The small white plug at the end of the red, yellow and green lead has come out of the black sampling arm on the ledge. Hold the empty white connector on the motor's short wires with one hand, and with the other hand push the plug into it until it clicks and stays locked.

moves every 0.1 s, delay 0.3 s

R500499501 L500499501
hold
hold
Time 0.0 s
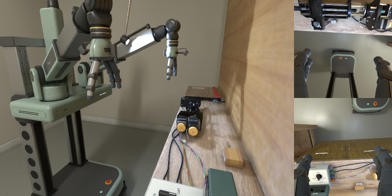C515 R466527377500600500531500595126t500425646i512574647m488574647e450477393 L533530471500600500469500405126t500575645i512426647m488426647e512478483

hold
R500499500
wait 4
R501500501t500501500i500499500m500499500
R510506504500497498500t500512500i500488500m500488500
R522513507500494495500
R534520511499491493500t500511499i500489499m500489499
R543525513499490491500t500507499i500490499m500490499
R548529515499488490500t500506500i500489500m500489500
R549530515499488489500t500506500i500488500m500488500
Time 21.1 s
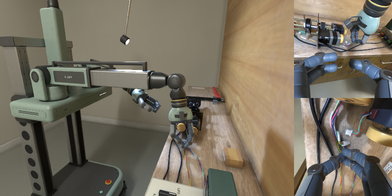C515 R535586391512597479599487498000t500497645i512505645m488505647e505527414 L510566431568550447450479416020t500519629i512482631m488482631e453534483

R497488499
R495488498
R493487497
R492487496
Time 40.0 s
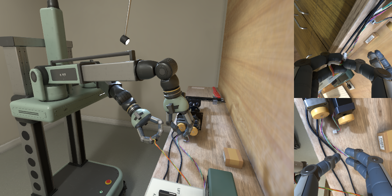C515 R533572390528596506581480445009t500487645i512512647m488513647e494516399 L510582394561551439573434519000t500509629i512491631m488501629e460547452

R508510509508515501500 L497502503515506485500
R509511510507514503500 L498501503515506485500
R509511511506512504500 L498501503515506485500
R509511512506512504500 L498501502515506485500
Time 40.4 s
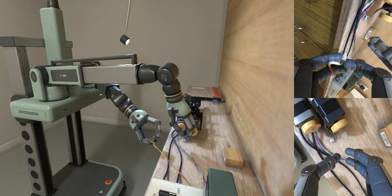C515 R536576393530595509567486427009t500487645i512512647m488513647e496519399 L509583394566550444561421500000t500509629i512491631m488501629e457548450

R507509510505510503500 L498501503515506485500
R505507507504508503500 L498500503514506484500
R503504504 L498500503514505484500t500493496i500509496m500503498
R501502503501502501500 L498500503514505484500t500492495i500510495m500504497
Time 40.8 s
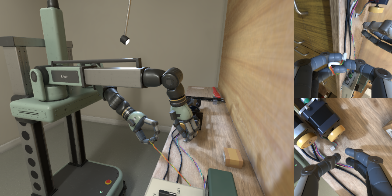C515 R539580396528595512554495416009t500487645i512512647m488513647e500523401 L509584395571548448545413480000t500509629i512491631m488501629e454550448

R500500502 L499499502514505484500t500490494i500511494m500505496
L500499502515505484500t500489493i500512493m500506496
L501499502515503485500t500487491i500513492m500507495
L501498502516500486500t500486490i500515491m500508494
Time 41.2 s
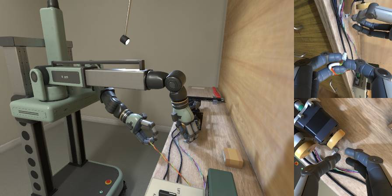C515 R540582398527595514548499412009t500487645i512512647m488513647e502524401 L508584396576543452526411462000t500509629i512491632m488501629e451553447

L502496501516498487500
L502495501517496486500i500515492m500507495
L503494501517495486500
L504493500516495485500
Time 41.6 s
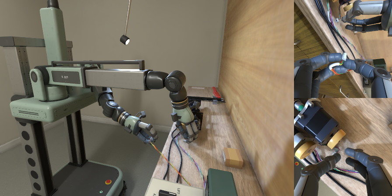C515 R540583398527595514548500412009t500487645i512512647m488513647e502525401 L509584396582537456508417445000t500508629i512491631m488503628e448556445

L505491500515494485500
L505490499514494485500
L506490499514494485500
L506490499513494484500
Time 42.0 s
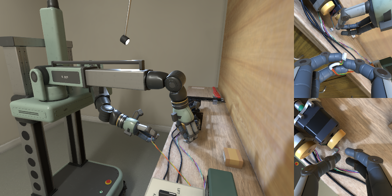C515 R540582398527595514548499412009t500487645i512512647m488513647e502525401 L510583396590530467498429429000t500508629i512491631m488503628e446558439

L506490499511495485500
L504492499508496489500
L503494500505497493500
hold
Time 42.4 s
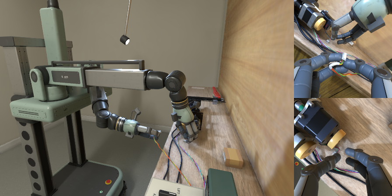C515 R540582398527595514548499412009t500487645i512512647m488513647e502525401 L513579396596517478491444418000t500508629i512491631m488503628e445562432

Lt500489493i500512494m500504497
Lt500493496i500509496m500501499
Lt500494496
hold
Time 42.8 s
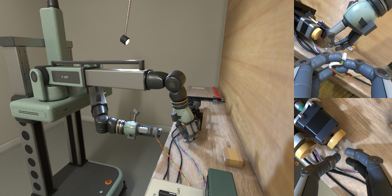C515 R540582398527595514548499412009t500487645i512512647m488513647e502525401 L514577396598508483489452413000t500508629i512491631m488503628e445565429

hold
hold
hold
hold
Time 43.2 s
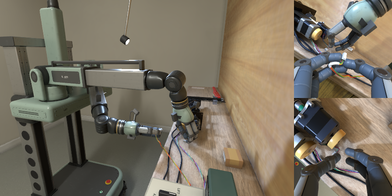C515 R540582398527595514548499412009t500487645i512512647m488513647e502525401 L514577396598508483489452413000t500508629i512491632m488501629e445565429

R500499502
R501501504
R501502506500499500500
R501503506
R501502506500499500500
R502502507500499500500
R502503507
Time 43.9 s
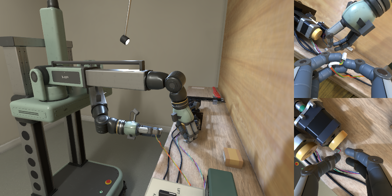C515 R541583399526595514549500413009t500487645i512512647m488513647e502525402 L514577396598508483489452413000t500508629i512491632m488501629e445565429

R502503507500499500500
R501503506
R501502505
R501502503
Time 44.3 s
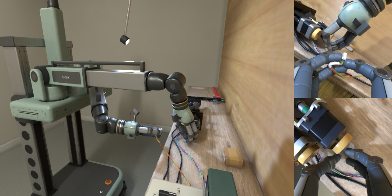C515 R541585401526595515550500413009t500487645i512512647m488513647e503526404 L514577396598508483489452413000t500508629i512491632m488501629e445565429

R501501502
hold
hold
hold
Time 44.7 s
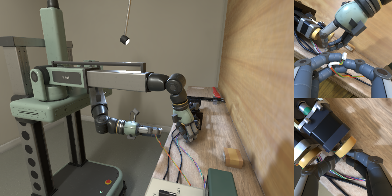C515 R542586403526595515550500413009t500487645i512512647m488513647e503527405 L514577396598508483489452413000t500508629i512491632m488501629e445565429

Rt500505500i500494500m500494500
hold
Rt500505500i500494500m500494500
Rt500505500i500494499m500494499
Rt500505500i500493499m500493499
Rt500506499m500499499
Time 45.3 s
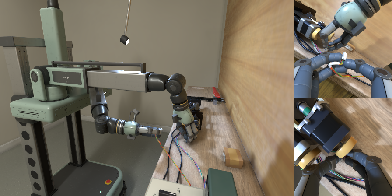C515 R542586403526595515550500413002t500490646i512509647m488509647e503527405 L514577396598508483489452413000t500508629i512491632m488501629e445565429

Rt500506499i500494499
Rt500504498i500496498m500497499
Rt500507497i500493497m500493498
Rt500508496i500492496m500492498
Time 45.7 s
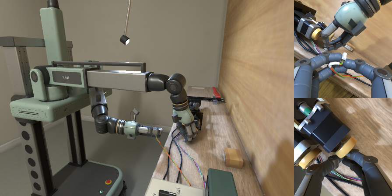C515 R542586403526595515550500413000t500493646i512505648m488505647e503527405 L514577396598508483489452413000t500508629i512491632m488501629e445565429

Rt500506497i500494497m500495498
hold
Rm500496498
hold
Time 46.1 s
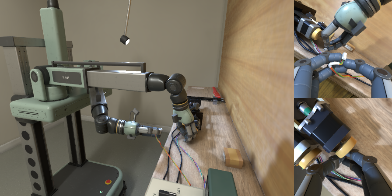C515 R542586403526595515550500413000t500495646i512505647m488503646e503527405 L514577396598508483489452413000t500508629i512491632m488501629e445565429

hold
R499498500499498499500
R498497500499496499500
R496495499499493498500
R495494498499492498500
R495494498499494498500
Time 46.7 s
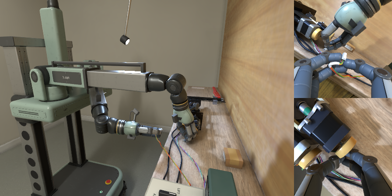C515 R542586403526595515550499414000t500495645i512504647m488503646e503527405 L514577396598508483489452413000t500508629i512491632m488501629e445565429

R497495499500496498500
R499497500500498499500
R500498501
hold
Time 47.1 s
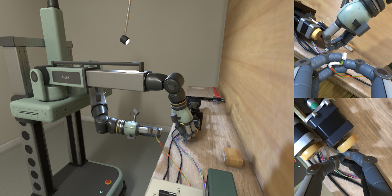C515 R540584402527595516557497418000t500495645i512504647m488502646e501526404 L514577396598508483489452413000t500508629i512491632m488501629e445565429

hold
R498497500500495499500
R496495500499491497500
R493492499499486495500
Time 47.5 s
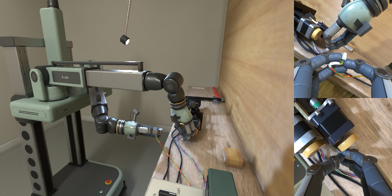C515 R540584402528595516559497419000t500495645i512504647m488502646e500526404 L514577396598508483489452413000t500508629i512491632m488501629e445565429

R492490499499483493500
R491489499499481493500
R492490500500481493500
R493490502500481493500
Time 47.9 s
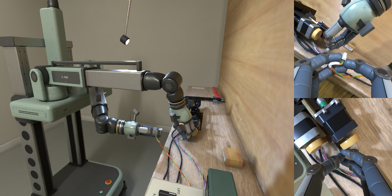C515 R539583402529594518566494425000t500495645i512505647m488502646e499525403 L514577396598508483489452413000t500508629i512491632m488501629e445565429

R493490502500482493500
R495491502500485494500
R496494501501490496500
R498496501500494498500
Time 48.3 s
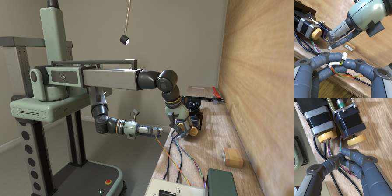C515 R536579402532591525580488442000t500495645i512505647m488501646e495524399 L514577396598508483489452413000t500508629i512491632m488501629e445565429

Rt500506497i500493497m500497499
R499498500t500507497i500492497m500496499
hold
Rt500505498i500493497m500498499
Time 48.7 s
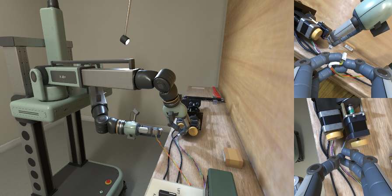C515 R535577402533589530587483454000t500495645i512505647m488501646e493523397 L514577396598508483489452413000t500508629i512491632m488501629e445565429

Rm500498499
hold
Rt500500499i500498498m500502500
Rt500492500i500505499m500510501
